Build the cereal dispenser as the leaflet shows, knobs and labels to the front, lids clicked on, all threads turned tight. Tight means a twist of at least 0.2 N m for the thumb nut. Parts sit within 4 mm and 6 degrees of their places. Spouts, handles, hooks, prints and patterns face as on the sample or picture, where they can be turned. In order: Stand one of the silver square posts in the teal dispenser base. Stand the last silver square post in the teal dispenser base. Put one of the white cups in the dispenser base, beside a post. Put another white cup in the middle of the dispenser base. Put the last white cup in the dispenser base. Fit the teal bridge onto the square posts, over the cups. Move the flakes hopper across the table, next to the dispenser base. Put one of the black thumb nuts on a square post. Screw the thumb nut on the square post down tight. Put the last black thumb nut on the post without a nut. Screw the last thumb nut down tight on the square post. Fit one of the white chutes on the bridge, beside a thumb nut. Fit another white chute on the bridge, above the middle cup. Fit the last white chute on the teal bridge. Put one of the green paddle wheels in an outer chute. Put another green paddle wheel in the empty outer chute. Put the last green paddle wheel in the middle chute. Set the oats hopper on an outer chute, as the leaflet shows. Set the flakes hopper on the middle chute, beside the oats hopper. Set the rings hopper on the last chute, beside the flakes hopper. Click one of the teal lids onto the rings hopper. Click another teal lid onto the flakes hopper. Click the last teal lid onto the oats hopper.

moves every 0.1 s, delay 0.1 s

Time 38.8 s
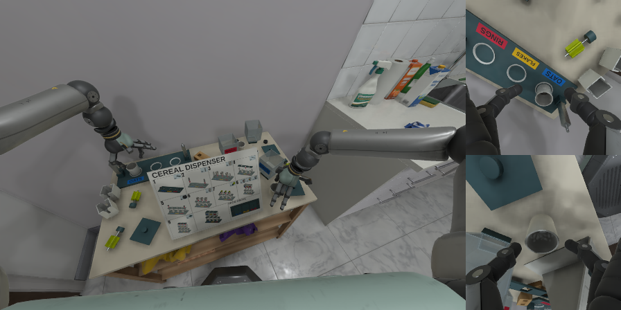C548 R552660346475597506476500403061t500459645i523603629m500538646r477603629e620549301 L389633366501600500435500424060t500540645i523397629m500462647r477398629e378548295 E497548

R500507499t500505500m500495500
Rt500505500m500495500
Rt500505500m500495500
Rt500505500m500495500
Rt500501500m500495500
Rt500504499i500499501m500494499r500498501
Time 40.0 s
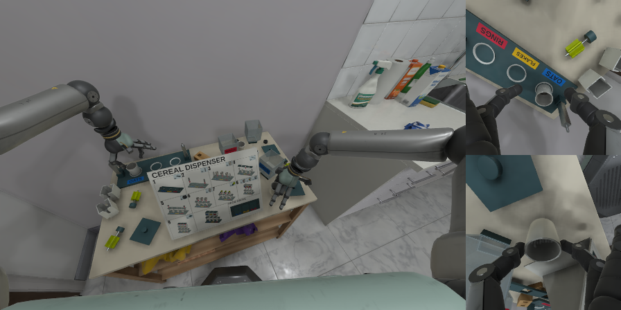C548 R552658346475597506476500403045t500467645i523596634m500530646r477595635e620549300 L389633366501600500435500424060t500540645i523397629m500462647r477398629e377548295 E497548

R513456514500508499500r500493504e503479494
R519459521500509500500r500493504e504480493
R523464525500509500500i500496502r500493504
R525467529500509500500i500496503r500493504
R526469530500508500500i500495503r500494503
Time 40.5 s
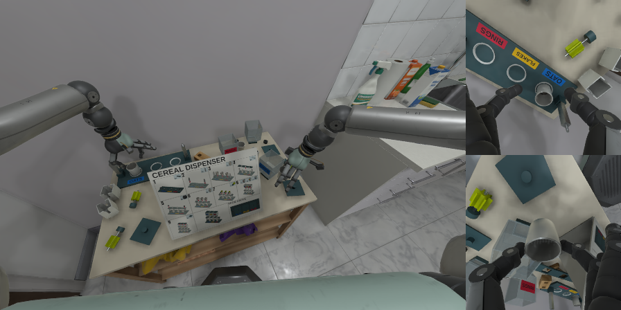C548 R560637355476597510461500408045t500467644i523589640m500530646r477585641e624539295 L389633366501600500436500424060t500540645i523397629m500462647r477398629e378548295 E497548

R526470531500508500500r500495503
R527471532500508499500i500500499
R528473532500508499500i500500499
R528474531500508500500i500498501
R527475531500508500500i500495503e484487512
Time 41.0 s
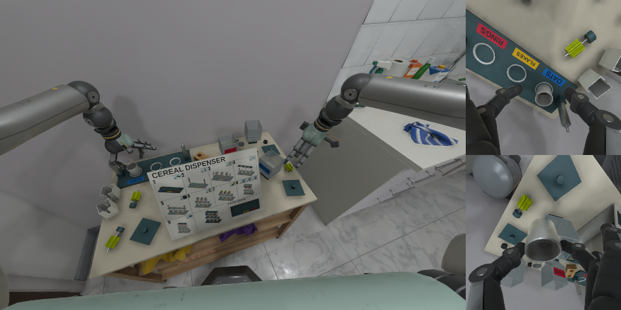C548 R575621372478597513448500415045t500467644i523584642m500530646r477578645e621534296 L389633366501600500435500424060t500540645i523397629m500462647r477398629e377548295 E497548

R526480531501509500500
R522489525501508500500
R514502513500506500500
R506507505500504499500
hold
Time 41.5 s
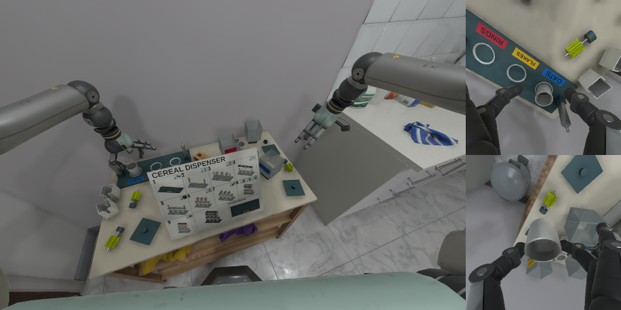C548 R587614386479597516436499423045t500467644i523580645m500530646r477578645e616531301 L389633366501600500435500424060t500540645i523397629m500462647r477398629e377548295 E497548

R500500499
R500499498501500500500
hold
hold
B500501504
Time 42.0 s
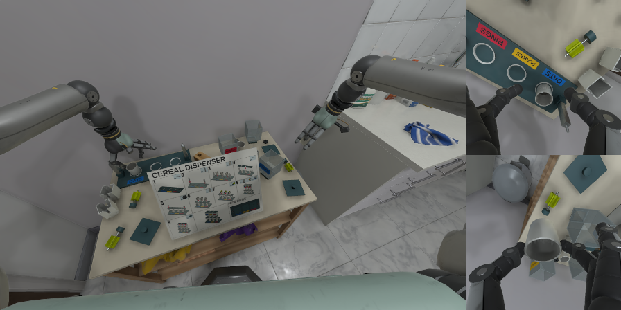C548 R587615387480597517435500424045t500467644i523580645m500530646r477578645e616531301 L389633366501600500436500424060t500540645i523397629m500462647r477398629e377548295 E497548

B500503515
B500507532
B499510547
B498513558
B498515565
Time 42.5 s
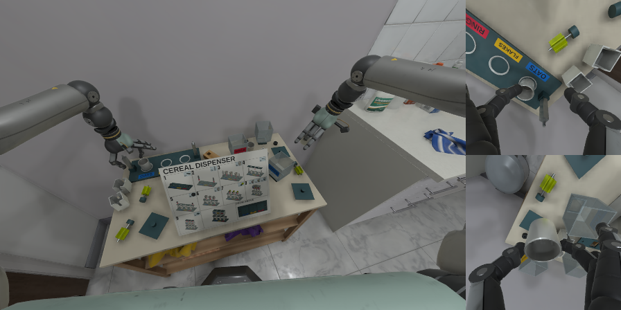C548 R587615387480596517435500424045t500467644i523580645m500530646r477578645e615531301 L388633365500600499435500424060t500540645i523397629m500462647r477398629e376548295 E497548

B499515567
B499515566
B499513559
B499510548
B499507535
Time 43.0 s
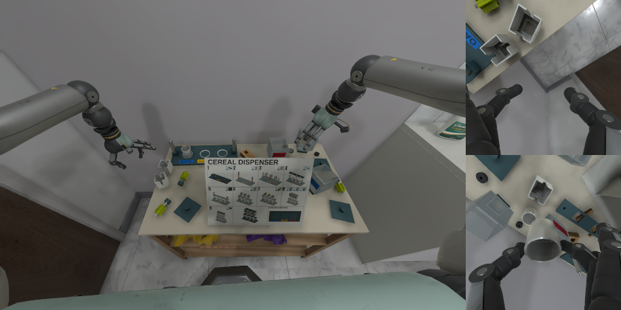C548 R588615387481597517435500424045t500467644i523580645m500530646r477578645e616531301 L389633365501600500436500424060t500540645i523397629m500462647r477398629e378548294 E497548

B499504518
B500502510
R502500499500500501500 B501503516
B502507533
B503510548
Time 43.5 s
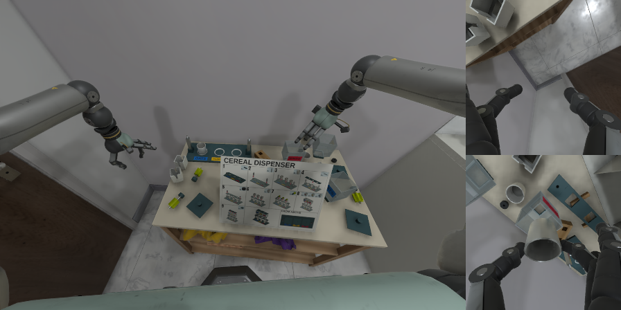C548 R587615387480596517435500424045t500467644i523580645m500530646r477578645e615531302 L389633366501600500435500424060t500540645i523397629m500462647r477398629e377548295 E497548

B504513559
B505514565
L500499498 B505515569
B504514567
B503512560
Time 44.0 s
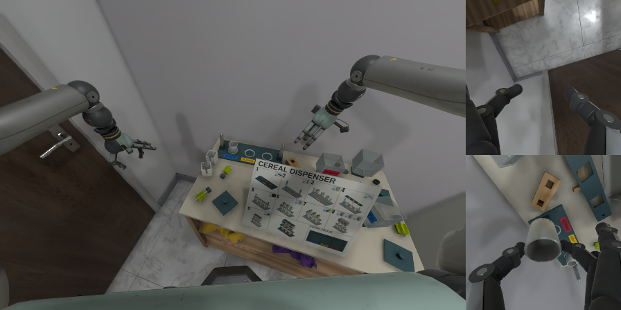C548 R587615387480597517435500424045t500467644i523580645m500530646r477578645e616531301 L389633365501600499436500424060t500540645i523397629m500462647r477398629e378548294 E497548

B503510548
B502507534
B501504518
hold
hold
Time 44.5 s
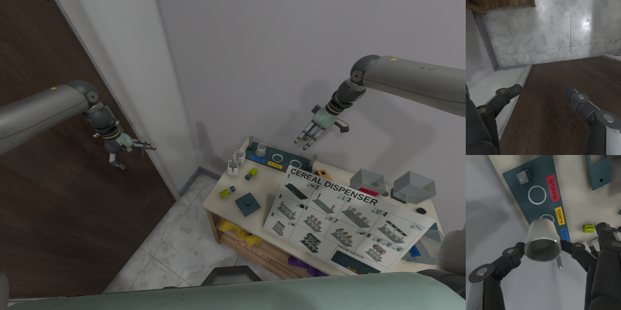C548 R587614387480597517435500424045t500467644i523580645m500530646r477578645e617531301 L389633365501600500436501424060t500540645i523397629m500462647r477398629e378548294 E497548

hold
hold
hold
R499499499
R500505498e497507503 L500505499e503507503
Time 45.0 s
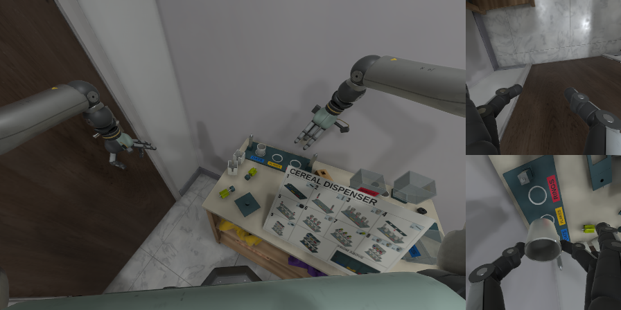C548 R587615387480596517435500424045t500467644i523580645m500530646r477578645e616531301 L389633366501600500435500424060t500540645i523397629m500462647r477398629e377548295 E497548

R501513498e497515503 L501513499e503515503
R501520499e497521503 L501520499e503521503
R500522500e497523503 L500522499e503523503
R499521499e497522503 L500521498e502523502
R499514498e497517502 L500514498e502517502
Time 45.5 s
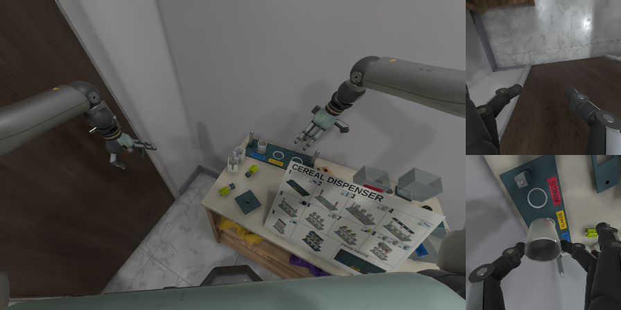C548 R587616387480597517435500424045t500467644i523580645m500530646r477578645e616532301 L389634366501600500435500424060t500540645i523397629m500462647r477398629e377548295 E497548

Re498510502 L500505498
hold
hold
hold
hold
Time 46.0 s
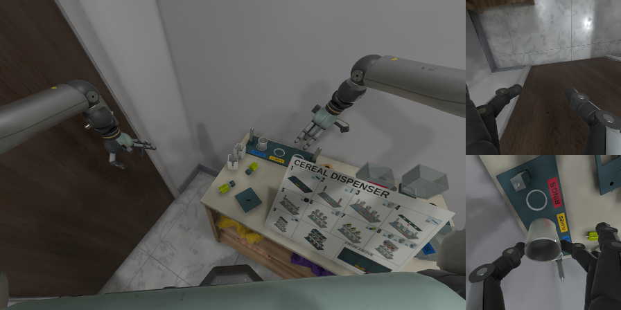C548 R587615387480596517435500424045t500467644i523580645m500530646r477578645e616532301 L389633366501600500436500424060t500540645i523397629m500462647r477398629e377547295 E497548

R496504502
R491509505
R482517510
R475525515
R470531517
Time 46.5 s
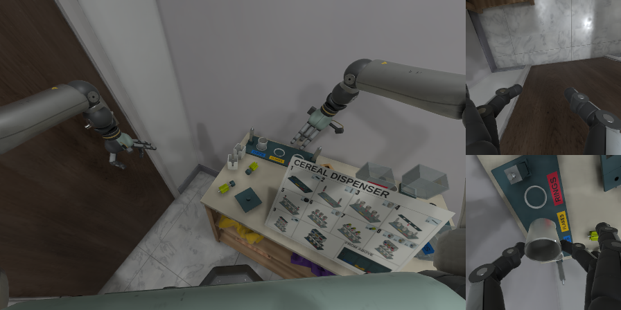C548 R583619390480596517435500424045t500467644i523580645m500530646r477578645e613534305 L389633366501600500435500424060t500540645i523397629m500462647r477398629e377547295 E497548

R469533518
R473534516501501500500
R478533513
R487525507
R494516502 L501499499
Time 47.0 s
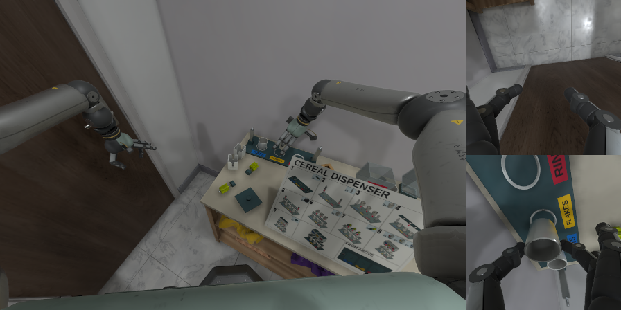C548 R568638399480597517434500425045t500467644i523580645m500530646r477578645e599544316 L389633365501600500435500424060t500540645i523397629m500462647r477398629e378547294 E497548

R499507499
hold
R501499499
hold
hold
